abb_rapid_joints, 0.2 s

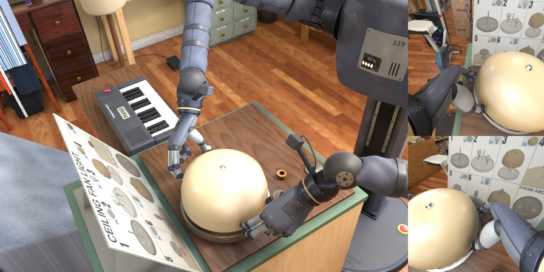R joints -55 132 30 100 96 -10 70, 609 -228 88, 4 58 -81, 98 -18 -8, 70, tips 2 8 123, 18 98 124, 6 89 126, -10 41 62, -21 39 56. L joints 76 29 -81 91 58 -48 84, 624 -27 83, -5 -62 -79, -100 -2 8, 70, tips 14 -4 125, 23 -89 125, 6 -89 125, -10 -40 66, -21 -39 60. Torso joints 657. Camera 1018 266 778, -49 -55 -67, -68 73 -9
T_ROB_R: MoveAbsJ [-55.0,132.3,29.7,100.0,96.4,-10.3,70.2], vmax, fine, tool0;
T_ROB_R: g_MoveTo 70.3;
T_ROB_R: Set_thumb [1.6,8.0,122.9];
T_ROB_R: Set_index [18.1,97.8,124.0];
T_ROB_R: Set_middle [5.9,88.8,125.6];
T_ROB_R: Set_ring [-9.5,40.6,62.3];
T_ROB_R: Set_little [-21.5,39.4,56.2];
T_ROB_L: MoveAbsJ [76.1,28.5,-81.3,90.8,57.6,-48.4,84.3], vmax, fine, tool0;
T_ROB_L: g_MoveTo 69.7;
T_ROB_L: Set_thumb [13.8,-4.3,124.5];
T_ROB_L: Set_index [23.4,-88.9,125.3];
T_ROB_L: Set_middle [6.3,-89.1,125.5];
T_ROB_L: Set_ring [-9.9,-40.2,66.0];
T_ROB_L: Set_little [-21.3,-39.4,59.9];
Set_torso [657.2];

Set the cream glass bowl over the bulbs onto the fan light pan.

T_ROB_R: MoveAbsJ [-55.8,134.0,29.1,100.3,94.6,-7.6,72.7], vmax, fine, tool0;
T_ROB_R: g_MoveTo 66.5;
T_ROB_R: Set_thumb [14.7,6.2,124.7];
T_ROB_R: Set_index [24.1,87.8,126.0];
T_ROB_R: Set_middle [5.8,87.8,125.7];
T_ROB_R: Set_ring [-9.6,40.4,62.5];
T_ROB_R: Set_little [-21.3,39.2,57.0];
T_ROB_L: MoveAbsJ [75.2,27.2,-81.3,90.6,56.3,-47.4,85.6], vmax, fine, tool0;
T_ROB_L: g_MoveTo 54.9;
T_ROB_L: Set_thumb [32.7,-25.2,123.3];
T_ROB_L: Set_index [25.0,-71.3,124.8];
T_ROB_L: Set_little [-21.0,-39.5,60.0];
